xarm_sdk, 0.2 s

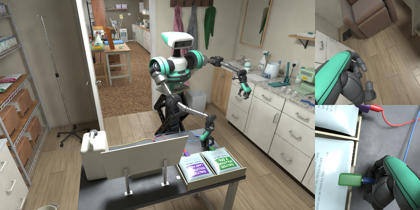R 587 -167 834, 46 27 -85, -58 -63 -52, 1, tips 13 36 105, 18 58 107, 6 45 63, -10 43 56, -22 42 51. L 443 403 1008, -17 3 -99, -97 17 17, 14, tips 18 -26 106, 17 -68 108, 6 -43 75, -10 -40 66, -22 -39 59. Base. Camera 1246 -1104 1754, -72 52 -46, 59 81 -2
right.set_servo_cartesian([587.1, -167.2, 833.9, -148.6, -8.1, -47.3])
right.set_gripper_position(8)
right.move_thumb(13.3, 35.7, 104.7)
right.move_index(18.5, 57.9, 106.7)
right.move_middle(6.2, 45.4, 62.9)
right.move_ring(-9.9, 43.3, 56.2)
right.move_little(-22.1, 41.9, 51.0)
left.set_servo_cartesian([443.1, 403.1, 1008.1, 170.1, -0.3, -99.9])
left.set_gripper_position(126)
left.move_thumb(17.5, -26.4, 106.4)
left.move_index(17.4, -67.9, 107.6)
left.move_middle(6.1, -43.3, 74.6)
left.move_ring(-9.7, -40.4, 66.1)
left.move_little(-21.5, -39.0, 59.4)
base.move(0.0, 0.0, 0.0)

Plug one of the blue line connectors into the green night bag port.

right.set_servo_cartesian([597.6, -170.9, 834.9, -148.7, -8.2, -47.5])
right.set_gripper_position(0)
right.move_thumb(21.4, 55.8, 92.8)
right.move_index(23.6, 36.4, 92.7)
right.move_middle(6.2, 45.3, 63.0)
right.move_ring(-10.8, 43.3, 55.4)
right.move_little(-21.6, 41.1, 51.2)
left.set_servo_cartesian([446.0, 402.3, 1007.0, 169.9, -0.2, -99.9])
left.move_thumb(17.5, -26.5, 106.3)
left.move_index(17.4, -67.8, 107.6)
left.move_middle(6.2, -43.6, 74.3)
left.move_ring(-9.7, -40.4, 66.3)
left.move_little(-21.3, -39.0, 59.5)
